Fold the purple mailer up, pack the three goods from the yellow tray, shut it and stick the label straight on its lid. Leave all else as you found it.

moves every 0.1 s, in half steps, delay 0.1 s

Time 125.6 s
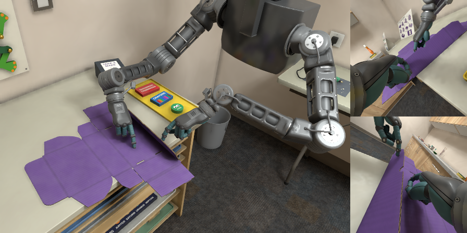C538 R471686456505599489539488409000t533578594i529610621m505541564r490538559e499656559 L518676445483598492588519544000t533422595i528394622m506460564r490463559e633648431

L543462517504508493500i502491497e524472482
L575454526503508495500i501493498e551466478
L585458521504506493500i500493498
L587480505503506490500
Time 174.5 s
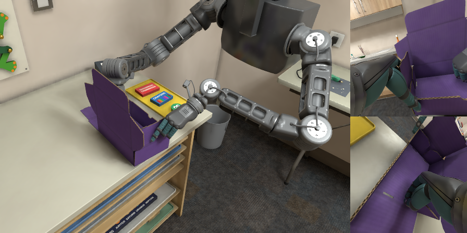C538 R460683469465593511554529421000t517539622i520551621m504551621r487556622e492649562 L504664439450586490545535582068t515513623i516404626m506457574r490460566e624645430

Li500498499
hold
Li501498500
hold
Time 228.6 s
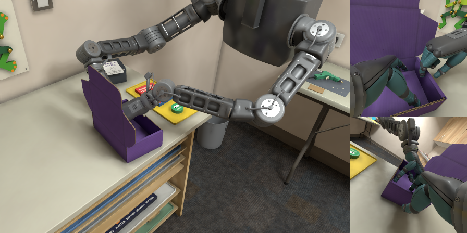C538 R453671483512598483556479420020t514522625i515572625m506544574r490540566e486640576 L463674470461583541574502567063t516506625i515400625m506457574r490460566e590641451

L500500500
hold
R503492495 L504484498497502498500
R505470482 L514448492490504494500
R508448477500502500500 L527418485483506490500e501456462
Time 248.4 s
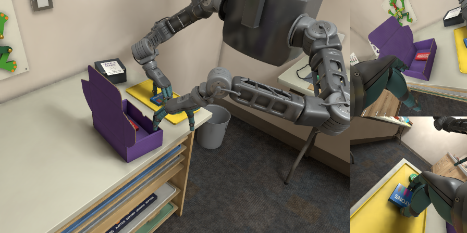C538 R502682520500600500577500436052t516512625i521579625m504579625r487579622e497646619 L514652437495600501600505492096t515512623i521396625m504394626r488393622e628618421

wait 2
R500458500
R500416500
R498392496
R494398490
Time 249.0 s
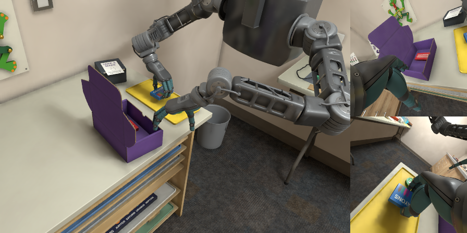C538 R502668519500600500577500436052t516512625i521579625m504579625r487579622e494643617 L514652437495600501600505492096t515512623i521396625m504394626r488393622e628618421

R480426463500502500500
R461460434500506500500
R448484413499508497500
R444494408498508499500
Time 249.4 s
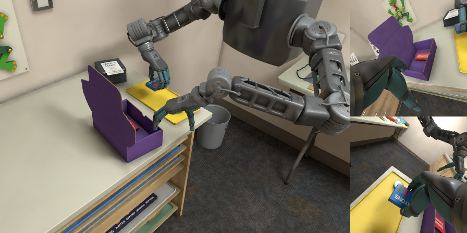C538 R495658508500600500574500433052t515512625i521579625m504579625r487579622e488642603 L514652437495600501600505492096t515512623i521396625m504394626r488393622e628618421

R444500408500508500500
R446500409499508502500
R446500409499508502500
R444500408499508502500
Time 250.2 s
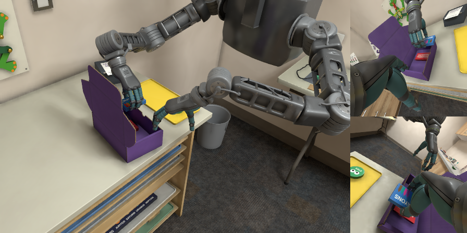C538 R472658471501600501567500426052t515512625i521579625m504579625r487579622e486634565 L514651437495600501600505492096t515512623i521396625m504394626r488393622e628618421

R467560449499504502500
R485586478 L502502505t500499501i501500500m500502500r500502500
R497592498 L503508539500504500500i501500500
R501572503t500509499i500495500m500497500 L507514573499510497500t500497501i500501500m500503499r500503500
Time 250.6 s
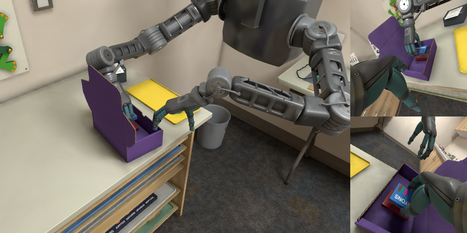C538 R468673464500600501566500425052t515512625i521579625m504579625r487579622e489634558 L514652440495600501599505491096t515512623i522397625m504395626r488395622e628619421

R500538500t500503500i500498500m500499500r500499500 L506516591499512497500m500502500
R498506499t500499500i500501500m500501500r500501500 L505516593501512498500t500497501i499501500m500503500r500503500
R498458499t500497500i500503500m500503500r500504500 L505516593501512498500t500493502m500501501
R499422502t500495500i500505500m500505500r500506500 L505516593499512497500t500497501i500498499m500503500r500503500
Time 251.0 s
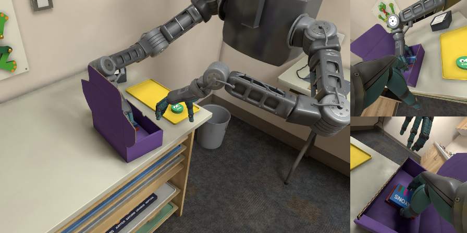C538 R468675464500600500566500425055t515510625i521580626m504580625r487580622e489635559 L516655458496600501598504483092t515507624i521403627m504398626r488398622e625622423

R496402507t500492500i500509500m500509500r500509500 L505516593499512497500t500493501m500502500
R490408513500502500500t500496500i500506500m500506500 L505516593501512498500t500484502i500503501m500504500r500503500
R480434528498514499500t500498500i500504500m500504500 L508516592501512498500t499500499i500497499e467512514
R470466545499526497500m500502500r500502500 L507516593498512499500t500503498m500504500r500503500
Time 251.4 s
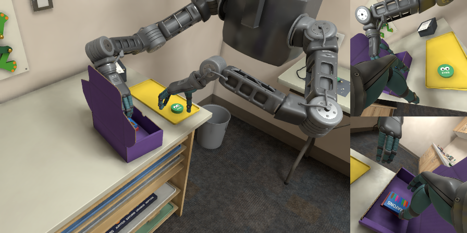C538 R466657466500600499563500422069t515504625i521588626m504588625r487589622e486631561 L517659477498600501597502475078t515496626i520405627m504402626r488401622e618625426

R461488561499532497500 L507516593498512499500i501497498
R454492568497534498500i500501500 L506518595501512498500t500500499i500501499m500503500r500503500
R452492569497534498500 L506516591501512498500i500503499
R452492569498534499500t500499500i500501500m500501500r500501500 L506514586499510497500t500497501i500501500m500501500
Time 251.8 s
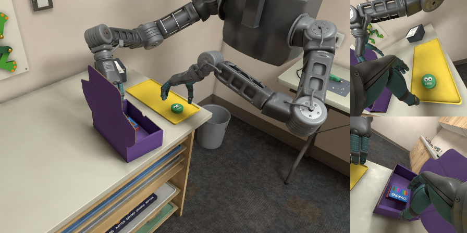C538 R457655480501600498543497410070t515504625i521589626m504589625r487590622e483634576 L518662496499600501594501466081t515500624i521404625m504405626r488404622e610629430

R452492569498534499500 L505510556499506497500t499500500i500502500
R451492571497534498500i500501500m500501500 L502504522t500501500
R452492569497534498500
R456492562498532499500
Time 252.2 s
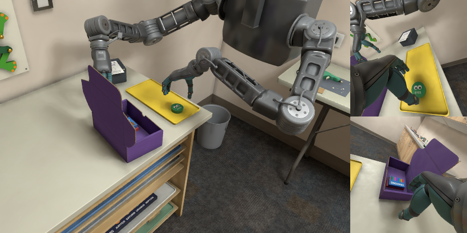C538 R447653494501600495519495402072t515503625i522590626m504590625r487591622e483636590 L519663503500600500593500464080t515500624i521406625m504405626r488405622e606631433

R472494542500522500500
R488498516
hold
hold
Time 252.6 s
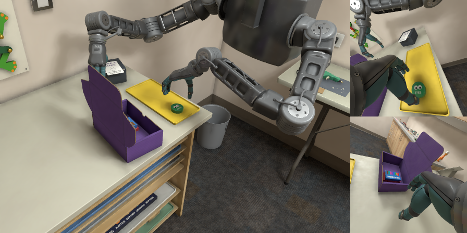C538 R444652499500600495510495401072t515503625i522590626m504590625r487591622e483636595 L519663503500600500593500464080t515501624i521406625m504405626r488405622e606631433

hold
hold
L500544500t500495500i500505500m500505500r500505500
L500586500
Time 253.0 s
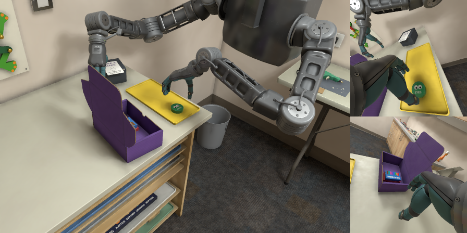C538 R443652499500600495510495401072t515503625i522590626m504590625r487591622e483636595 L518666503500600500593500464078t515500624i521407625m504407626r488406622e607632433

L503594502t500498500i500501500m500500499r500504500
L501568503t500495500i500502500m500501500e512520507
L498536499t499500500i501500500m500501500
Lt500496500i500503500
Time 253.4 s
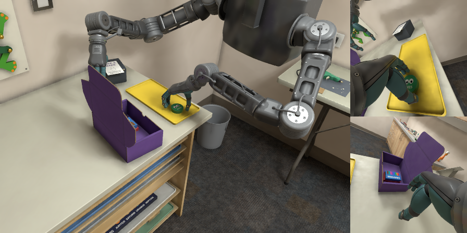C538 R444652499500600495510495401072t515503625i522590626m504590625r487591622e483636595 L519681503500600500593500464070t515495624i521410625m504410625r488410622e609637435

L500500500t500501500i500501500m500501500
Lt500496500i500505500m500505500r500505500
Lt500496500
Li500505500m500505500r500505500
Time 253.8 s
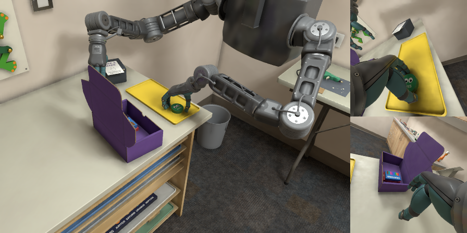C538 R444652499500600495510495401072t515503625i522590626m504590625r487591622e483636595 L519681503500600500593500464063t515492625i521415625m504414625r488414622e610637435

Lt500496500i500505500m500505500r500505500
Lt500496500i500505500m500505500r500505500
Lt500496500i500505500m500505500r500505500
Lt500496500i500505500m500505500r500505500
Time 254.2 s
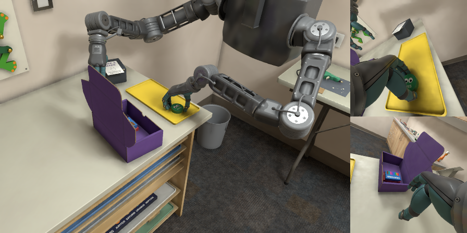C538 R444652499500600495510495401072t515503625i522590626m504590625r487591622e483636595 L519681503500600500593500464053t515487625i521421625m504420625r488419622e610637435

Lt500496500i500505500m500505500r500505500
Lt500501500i500501500m500505500r500505500
Lt500496500i500501500m500500499r500505500
Lt500491499i500503499m500500499
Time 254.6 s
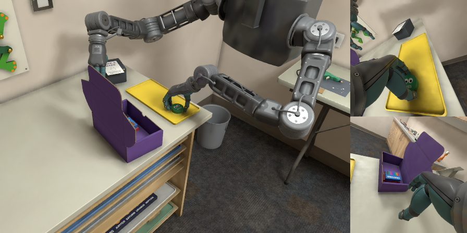C538 R444652499500600495510495401072t515503625i522590626m504590625r487591622e483636595 L519681503500600500593500464050t515488625i521423626m504423626r488426622e610637435

Lt501486498i500506499m500501499
Lt501489499m500503500
Lt501489499i499509499m500506500r500501500
Lm500506499
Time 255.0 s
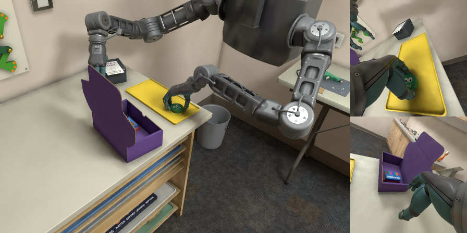C538 R444652499500600495510495401072t515503625i522590626m504590625r487591622e483636595 L519681503500600500593500464048t515485624i521423625m504422625r488428622e610637435

hold
Li500507499m500504499
L500492500
L500456500
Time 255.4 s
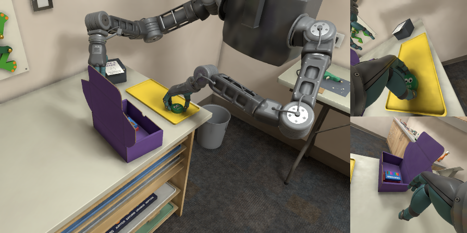C538 R444652499500600495510495401072t515503625i522590626m504590625r487591622e483636595 L519680503500600500593500464048t515486625i521424625m504423625r488428622e609637435

L498414499
L496390495
L490396485
L472430456500504500500
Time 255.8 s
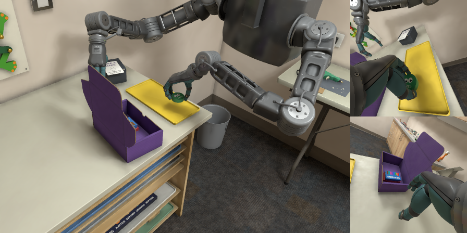C538 R444652499500600495510495401072t515503625i522590626m504590625r487591622e483636595 L518661502500600500593500464048t515486625i521424625m504423625r488428622e606630432

L452466427500506500500
L440490406500506500500
L437498404500506500500
L439500405500506500500e491480495
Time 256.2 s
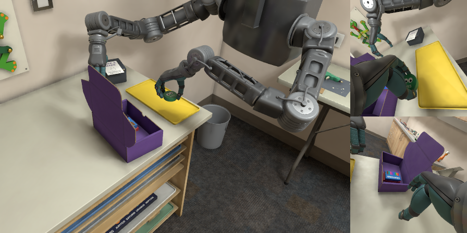C538 R444652499500600495510495401072t515503625i522590626m504590625r487591622e483636595 L507657485500600500592500460048t515486625i521424625m504423625r488428622e605625430

L438500407500506500500e485480498
L439500405499506502500t500488498m501504499e477482503
L439502405499506502500
L439500405499506502500
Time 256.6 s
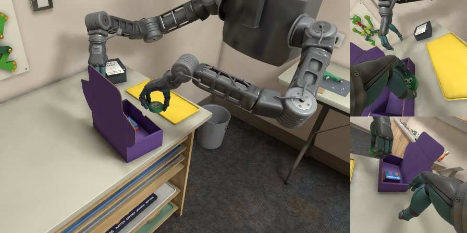C538 R444652499500600495510495401072t515503625i522590626m504590625r487591622e483636595 L496657468500600500590500456048t515485624i521424625m504422625r488428622e602622430

L439502408500506500500
L441516414500506500500
L449536423499506502500
L469568453
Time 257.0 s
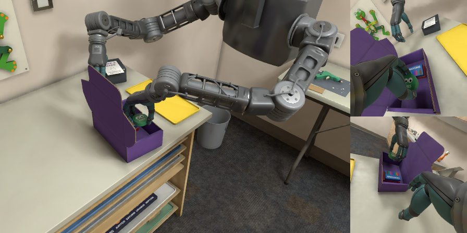C538 R444652499500600495510495401072t515503625i522590626m504590625r487591622e483636595 L482660448500600501587501452048t515485624i521424625m504422625r488428622e591619436

L490594481
L501602498498500499500
L502588501t500491499i500505499m500503499e497526517
L499550502t500497500i500502500m500501500
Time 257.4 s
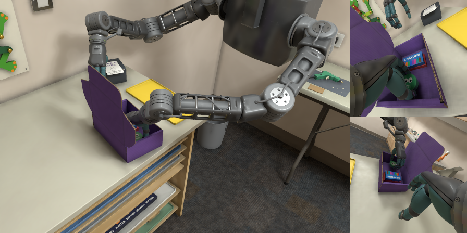C538 R444653499500600495510495401072t515503625i522590626m504590625r487591622e483636595 L481677446500600501587500451048t515485624i521424625m504422625r488428622e589625440

Lt500501500i500499500m500499500r500499500
L501502498t500503500i500497500m500497500r500496500
Lt500505500i500495500m500495500r500494500
L500500500t500510500i500489500m500491500r500486500
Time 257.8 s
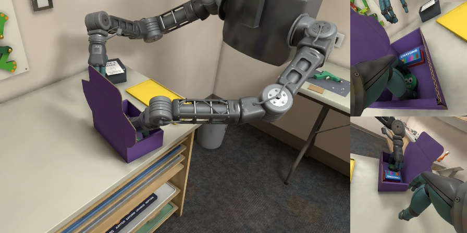C538 R444652499500600495510495401072t515503625i522590626m504590625r487591622e483636595 L481681446500600500587500451054t515488624i522420625m504419625r488425622e589626441

Lt500510500i500492500m500492500r500487500
Lm500493500
L500492500m500498500
L500456500t501502500m500501500
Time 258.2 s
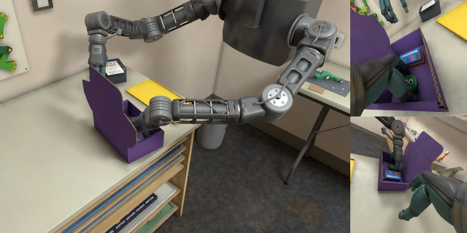C538 R444652499500600495510495401072t515503625i522590626m504590625r487591622e483636595 L481681446500600500587500451071t515497624i522412625m504411625r488412622e589626441

L501414498t501501500
L499390497t500499500m500501500
L498392499500498500500t500496500i499501500m500501500r500501500
L498408503500490500500t500495500i499503500m500501500
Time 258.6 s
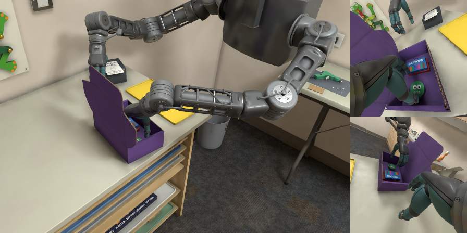C538 R444652499500600495510495401072t515503625i522590626m504590625r487591622e483636595 L481661446500600500587500452070t515497624i521412625m504412625r488412622e589619437

L497426505501482503500t500491500i500506500m500503500r500503500e506466481
L493438508500472504500t499499500i500501500m500501500
L493442508500466504500t500495500i500503500m500503500r500504500
L491442511500464504500t500498500i500501500m500503500
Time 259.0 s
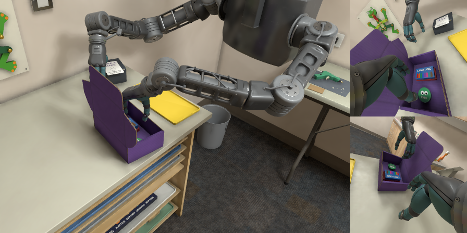C538 R444652499500600495510495401072t515503625i522590626m504590625r487591622e483636595 L480649447498600499594502465062t515491624i521416625m504414625r488415622e591614434

L490442510500462504500t500496500i500503500m500501500r500504500
L491442508500462504500i500502500m500504500
L491442508499462506500t500497500i500502500m500501500r499504500
L491442511499462506500t500497500i500503500m500504500
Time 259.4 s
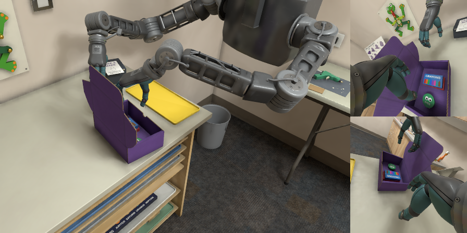C538 R444652499500600495510495401072t515503625i522590626m504590625r487591622e483636595 L478635449494600498600506494054t515487624i521419625m504418625r488420622e591608432

L491440511500462504500t500497500m500501500r500504500
L491442511500462504500t500493500i500505500m500503500
L490440510500462504500t500496500i500505500m500505500r500504500
L491442511500464504500t500497500m500505500e477460512
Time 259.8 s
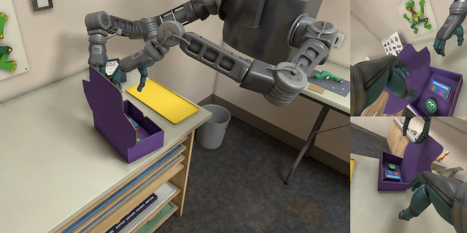C538 R444652499500600495510495401072t515503625i522590626m504590625r487591622e483636595 L476625451492600496598509518046t515482625i521423625m504420625r488423622e589604433

L492442509500464504500t500497500i500504500m500505500r500504500
L491446508497462505500t500499500i500501500m500501500
L487452506498464503500t500494499i500504499m500501499
L471460495500472504500t500498500i500501500m500501500r500501500
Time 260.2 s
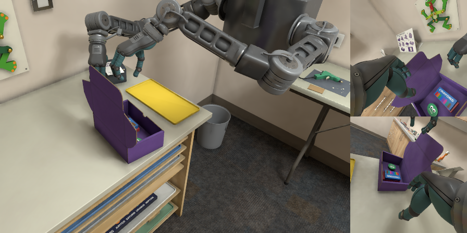C538 R444652499500600495510495401072t515503625i522590626m504590625r487591622e483636595 L474612453490599492588513546038t516479624i521428625m504425625r488428622e582594438

L452470480501480503500t500495499i500503500m500502500
L429488462499490502500t499500500i500499500m500500501
L419502456t500495500i500503500m500501500
L444508468t500502500i500499500m500502500
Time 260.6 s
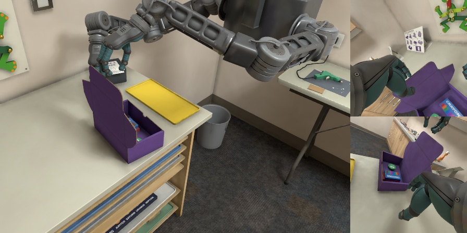C538 R444652499500600495510495401072t515503625i522590626m504590625r487591622e483636595 L461609446490599492583513554033t515475624i521429625m504426626r488428622e573590448

L477504487t500502500
Li500499500
hold
L500500500500500500500
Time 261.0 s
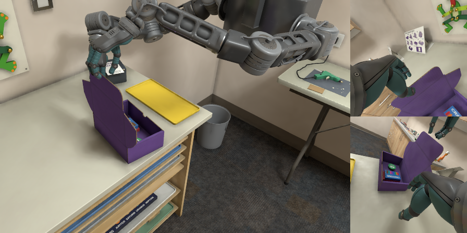C538 R444652499500600495510495401072t515503625i522590626m504590625r487591622e483636595 L458609444489599491583514553034t515477624i521429625m504428625r488428622e571589450

hold
L500504500
L501520498
L503538495500502500500
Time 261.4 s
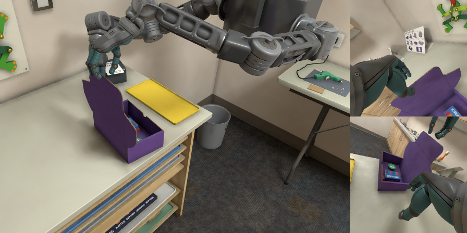C538 R444652499500600495510495401072t515503625i522590626m504590625r487591622e483636595 L458610444489599491583514553034t515477624i521429625m504428625r488428622e571590450

L503548495e511522485
L502546497t500496500i500504500m500505500r500505500e507516488
L500530500e506510494
Li500504500m500505500r500505500e503510499
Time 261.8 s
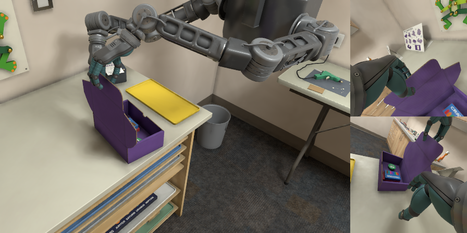C538 R444653499500600495510495401072t515503625i522590626m504590625r487591622e483636595 L458619444489599491584514553028t515474624i521432625m504432625r488432622e573594448

Lt500497500i500504500m500505500r500505500
Lt500497500i500504500m500505500r500505500
Lt500497500i500504500m500505500r500505500
Lt500497500i500504500m500505500r500505500
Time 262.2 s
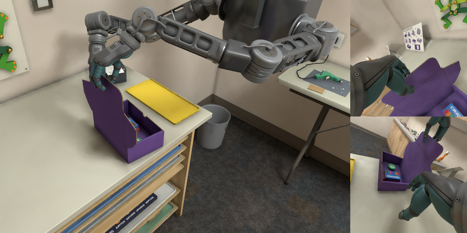C538 R444652499500600495510495401072t515503625i522590626m504590625r487591622e483636595 L458619444489599491584514553019t515471624i521437625m504438625r488438622e573594448

Lt500497500i500504500m500505500r500505500
Lt500496500i500505500m500505500r500505500
Lt500496500i500505500m500505500r500506500
Lt500496500i500505500m500505500r500506500
